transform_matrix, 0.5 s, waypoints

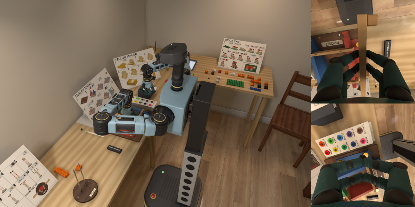R 345 -279 171, 0 0 -100, -96 29 0, 0, tips 19 -6 108, 19 5 106, -19 5 108, -19 -5 108. L 348 47 177, 0 1 -100, 16 99 1, 5, tips 18 10 130, 19 -11 130, -19 -10 131, -19 11 130. Base. Camera -183 991 1212, 26 -73 -64, -94 -35 1
right matrix: -0.292 -0.956 0.002 0.345 -0.956 0.292 0.000 -0.279 0.000 -0.002 -1.000 0.171; gripper: 0.000; thumb: 0.019 -0.006 0.108; index: 0.019 0.005 0.106; middle: -0.019 0.005 0.108; ring: -0.019 -0.005 0.108
left matrix: -0.988 0.157 -0.003 0.348 0.157 0.988 0.008 0.047 0.004 0.007 -1.000 0.177; gripper: 0.005; thumb: 0.018 0.010 0.130; index: 0.019 -0.011 0.130; middle: -0.019 -0.010 0.131; ring: -0.019 0.011 0.130
base: 0.000 0.000 0.000

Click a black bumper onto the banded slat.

right matrix: -0.292 -0.956 0.002 0.345 -0.956 0.292 -0.001 -0.278 0.000 -0.002 -1.000 0.172; gripper: 0.001; thumb: 0.019 -0.002 0.105; index: 0.019 -0.001 0.102; middle: -0.019 -0.002 0.102; ring: -0.019 0.002 0.102
left matrix: -0.589 0.808 -0.004 0.320 0.808 0.589 0.005 -0.011 0.007 -0.001 -1.000 0.175; gripper: 0.000; thumb: 0.018 -0.015 0.116; index: 0.019 0.029 0.099; middle: -0.019 0.032 0.095; ring: -0.019 -0.028 0.100
